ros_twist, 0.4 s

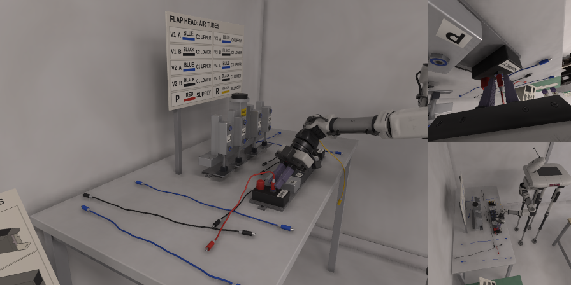R 636 374 917, 34 60 -72, -87 49 -1, 19. Base. Camera 342 1201 1300, 51 -81 -28, -85 -53 1

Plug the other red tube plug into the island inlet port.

twist: {linear: {x: -0.001, y: -0.001, z: -0.002}, angular: {x: 0.00, y: 0.00, z: 0.00}}
gripper: {position: 0.029}
cmd_vel: {linear: {x: 0.000, y: 0.000}, angular: {z: 0.000}}
